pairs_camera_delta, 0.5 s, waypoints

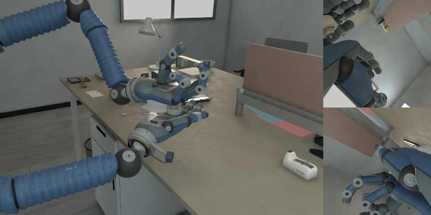R 69 -75 934, 29 -95 9, 42 21 88, 45, tips 92 165 119, 46 229 154, 8 244 162, -31 231 155. L 93 -152 898, 44 -67 -59, -73 -65 19, 64, tips 27 -30 198, 42 -120 200, 11 -120 199, -18 -64 107. Camera 625, 2 -93 -37

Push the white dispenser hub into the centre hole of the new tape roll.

R: position x=+1 y=-4 z=-1 rotation rx=+0.2 ry=+0.1 rz=+0.3 grip=+1 thumb thumb_x=+0 thumb_y=+0 thumb_z=+0 index index_x=+0 index_y=+0 index_z=+0 middle middle_x=+1 middle_y=+1 middle_z=+0 ring ring_x=+0 ring_y=+0 ring_z=+1 | L: position x=-2 y=+23 z=+11 rotation rx=-0.7 ry=+0.6 rz=-0.3 grip=-1 thumb thumb_x=+0 thumb_y=+0 thumb_z=+0 index index_x=+0 index_y=-1 index_z=+0 middle middle_x=+0 middle_y=+0 middle_z=+0 ring ring_x=+0 ring_y=+0 ring_z=+0
